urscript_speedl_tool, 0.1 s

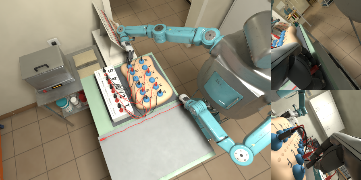R -72 933 690, -4 74 -67, 39 -60 -70, 0, tips 0 41 121, 18 51 124, 7 45 63. L 281 1042 409, 0 100 0, 41 0 -91, 11, tips 18 -29 106, 17 -66 108, 7 -43 74. Base. Camera 1896, -3 89 45, 100 3 0

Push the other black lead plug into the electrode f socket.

speedl(in_tool([0.000, 0.000, 0.000, 0.00, 0.00, 0.00]), a=5) # right
rq_move(255) # right
set_thumb([-0.030, -0.141, 0.045]) # right
set_index([-0.020, 0.141, 0.045]) # right
set_middle([0.000, -0.011, 0.036]) # right
speedl(in_tool([0.000, 0.000, 0.000, 0.00, 0.00, 0.00]), a=5) # left
rq_move(224) # left
set_thumb([0.000, 0.000, 0.000]) # left
set_index([0.000, 0.000, 0.000]) # left
set_middle([0.000, 0.000, 0.000]) # left
set_base([0.000, 0.000, 0.00])
